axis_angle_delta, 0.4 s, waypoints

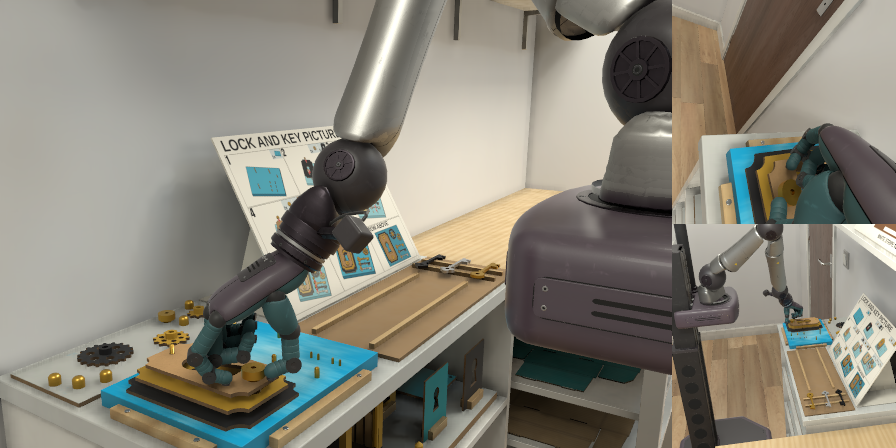R 409 126 46, -2 1 -100, 66 75 -1, 19, tips 17 24 107, 17 70 108, 7 44 74, -10 40 66, -21 39 59. Base. Camera 7 582 346, 53 -82 -22, -84 -55 0

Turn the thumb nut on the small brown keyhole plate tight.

position: 0.2 -0.7 0.0; rotation: 0.00 -0.02 1.00 61.8; gripper: 1.8; thumb: 0.0 0.1 0.0; index: 0.0 0.0 0.0; middle: 0.0 0.0 0.0; ring: 0.0 0.0 0.0; little: 0.0 0.0 0.0
base: 0.0 0.0 0.0
